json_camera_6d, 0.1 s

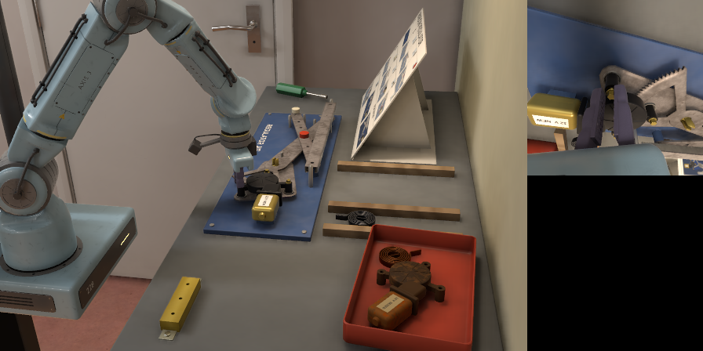R -57 7 1466, 4 89 45, -25 -43 87, 12. Base. Camera 727, -4 -89 -46
{"arm": {"position": [-0.057, 0.007, 1.466], "rotation": [-0.968, 0.148, -0.205, -0.249, -0.431, 0.867], "gripper": 0.012}, "base": [0.000, 0.000, 0.000]}

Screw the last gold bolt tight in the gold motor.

{"arm": {"position": [-0.059, 0.008, 1.464], "rotation": [-0.849, 0.270, -0.454, -0.526, -0.367, 0.767], "gripper": 0.012}, "base": [0.000, 0.000, 0.000]}
